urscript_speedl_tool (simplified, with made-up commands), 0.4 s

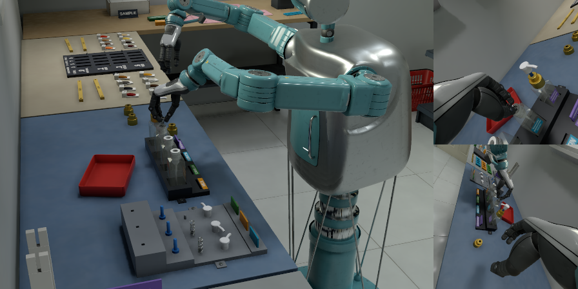R -157 621 1920, 0 100 0, -39 0 -92, 54, tips 15 12 125, 24 81 126, 7 81 126. L -162 680 1606, -18 98 2, 98 18 -5, 3, tips 16 -36 125, 24 -54 125, 6 -55 125. Base. Camera 839, 0 43 90, 100 0 0

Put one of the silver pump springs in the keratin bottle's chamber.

right: speedl(in_tool([0.000, 0.000, 0.000, 0.00, 0.00, 0.00]), a=5)
right: rq_move(109)
right: set_thumb([0.000, 0.000, 0.000])
right: set_index([0.000, 0.000, 0.000])
right: set_middle([0.000, 0.000, 0.000])
left: speedl(in_tool([0.000, -0.002, 0.015, -0.13, -0.04, 0.01]), a=5)
left: rq_move(255)
left: set_thumb([0.001, 0.006, 0.003])
left: set_index([0.000, 0.000, 0.000])
left: set_middle([0.001, -0.004, 0.001])
set_base([0.000, 0.000, 0.000])
